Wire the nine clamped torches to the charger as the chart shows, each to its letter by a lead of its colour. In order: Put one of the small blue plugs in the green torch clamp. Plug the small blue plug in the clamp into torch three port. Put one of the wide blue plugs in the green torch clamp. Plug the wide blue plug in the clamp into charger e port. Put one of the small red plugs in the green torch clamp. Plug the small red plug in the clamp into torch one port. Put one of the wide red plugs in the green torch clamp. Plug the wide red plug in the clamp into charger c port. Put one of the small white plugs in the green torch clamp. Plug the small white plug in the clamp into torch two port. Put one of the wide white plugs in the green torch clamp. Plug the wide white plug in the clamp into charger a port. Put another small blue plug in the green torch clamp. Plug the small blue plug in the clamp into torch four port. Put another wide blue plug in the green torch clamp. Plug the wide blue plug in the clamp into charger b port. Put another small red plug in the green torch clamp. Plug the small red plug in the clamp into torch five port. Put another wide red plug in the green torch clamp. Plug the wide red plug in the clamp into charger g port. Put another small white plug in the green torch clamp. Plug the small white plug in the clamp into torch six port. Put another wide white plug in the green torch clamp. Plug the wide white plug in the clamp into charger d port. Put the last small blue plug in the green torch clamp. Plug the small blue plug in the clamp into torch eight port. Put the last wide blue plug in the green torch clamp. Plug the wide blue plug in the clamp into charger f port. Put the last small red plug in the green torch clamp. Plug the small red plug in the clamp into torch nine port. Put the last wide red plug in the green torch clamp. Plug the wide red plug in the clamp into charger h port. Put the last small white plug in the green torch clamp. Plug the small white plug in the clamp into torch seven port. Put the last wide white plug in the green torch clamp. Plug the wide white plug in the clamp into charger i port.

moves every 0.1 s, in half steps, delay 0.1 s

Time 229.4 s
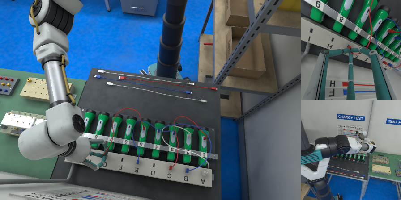C565 R451672268527596499595473483001t500491698i506502699m495502699e422590361

R502500502
R502504502
R502506504
R504508504498500506500
R504510506499500514500
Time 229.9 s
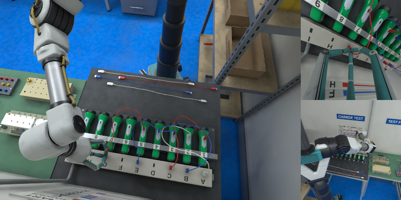C565 R451673267527596499595473483001t500491698i506502699m495502699e423590360

R508512505500500520500
R508514505502500524500t500506498i488494495m510494496
R508516505t500507498i487494495m511493496
R504518506i487493495m512493495
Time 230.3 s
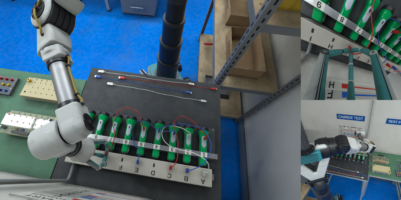C565 R452674268519598499597481483001t500491698i506503699m496503698e424591360

R500522506t500507498
R498524506
R498524506
hold
